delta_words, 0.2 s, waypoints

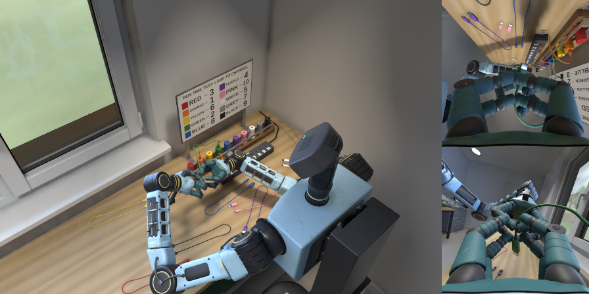R -81 1035 889, -59 -34 -73, -68 -28 68, 15, tips 18 -16 132, 19 15 131, -19 15 131, -19 -15 131. L -89 1057 882, 61 62 50, -64 0 77, 0, tips 19 4 110, 19 -7 111, -19 -7 108, -19 7 109. Base. Camera 1294, -1 70 71, 100 2 0

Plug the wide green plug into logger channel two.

R right 0 tipaway 0 close 13t500508500i500493500m500493500r500507500 L right 0 tipaway 0 open 1t500495496i500508494m500505497r500495497 B500500500
